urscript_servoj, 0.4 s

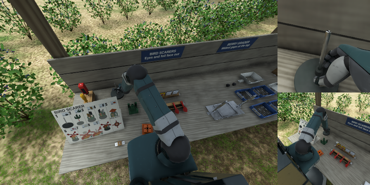R joints -21 60 95 -20 43, 662 262 53, 11 48 -87, 98 -22 0, 40, tips 15 19 124, 21 74 125, 4 74 126. Torso joints 709. Base. Camera 13 160 852, 59 -11 -80, -17 -98 0
servoj([-0.3582, 1.0399, 1.6573, -0.3570, 0.7555])
rq_move(149)
set_thumb([0.015, 0.019, 0.124])
set_index([0.021, 0.074, 0.125])
set_middle([0.004, 0.074, 0.126])
set_torso([0.709])
set_base([0.000, 0.000, 0.0000])

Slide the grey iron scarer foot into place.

servoj([-0.3668, 1.0746, 1.6259, -0.3623, 0.7586])
set_thumb([0.015, 0.019, 0.125])
set_index([0.021, 0.074, 0.126])
set_base([0.000, 0.000, -0.0004])
